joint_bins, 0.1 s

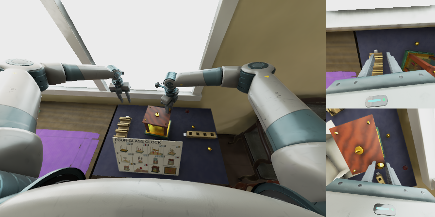R joints 81 15 -104 93 -100 74 -157, 575 -6 1005, 0 0 -100, 85 -53 0, 37. L joints 85 42 -113 83 90 -63 -132, 657 332 977, 0 0 -100, 11 -99 0, 46. Torso joints 920. Base. Camera 131 7 1635, 58 4 -81, 7 -100 0

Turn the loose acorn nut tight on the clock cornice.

127 128 130 128 127 130 157 0 128 128 128 128 128 128 128 92 128 128 128 128
